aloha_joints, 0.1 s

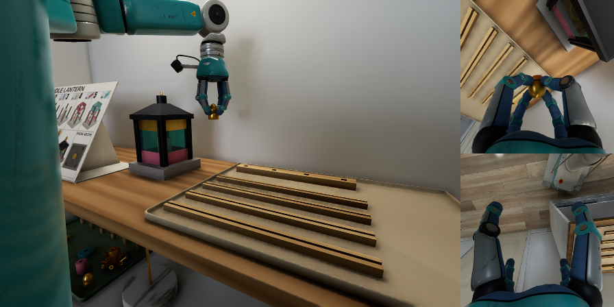R joints 107 78 -68 120 121 -98 10, 354 -246 1050, 0 0 -100, 50 86 0, 126, tips 0 -73 123, 72 0 123, 0 72 123, -72 0 123. L joints 82 94 -67 85 -77 97 125, 448 533 982, 1 0 -100, -40 92 0, 20, tips 0 16 123, 17 0 122, 0 -17 123, -17 0 122. Torso joints 343. Base. Head 51 12. Camera 136 73 987, 61 76 -21, 78 -63 0
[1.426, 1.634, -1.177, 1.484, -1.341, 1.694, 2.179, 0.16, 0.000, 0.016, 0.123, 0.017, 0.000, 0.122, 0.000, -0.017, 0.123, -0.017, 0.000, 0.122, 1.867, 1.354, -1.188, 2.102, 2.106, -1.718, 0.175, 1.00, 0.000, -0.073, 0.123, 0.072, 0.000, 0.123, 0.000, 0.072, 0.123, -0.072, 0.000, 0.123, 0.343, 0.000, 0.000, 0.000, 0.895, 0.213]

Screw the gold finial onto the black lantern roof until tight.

[1.457, 1.705, -1.159, 1.387, -1.332, 1.787, 2.252, 0.04, 0.000, 0.000, 0.114, -0.005, 0.000, 0.110, 0.000, 0.007, 0.108, 0.004, 0.000, 0.110, 1.867, 1.354, -1.188, 2.102, 2.105, -1.718, 0.175, 1.00, 0.000, -0.073, 0.123, 0.072, 0.000, 0.123, 0.000, 0.072, 0.123, -0.072, 0.000, 0.123, 0.343, 0.000, 0.000, 0.000, 0.895, 0.213]
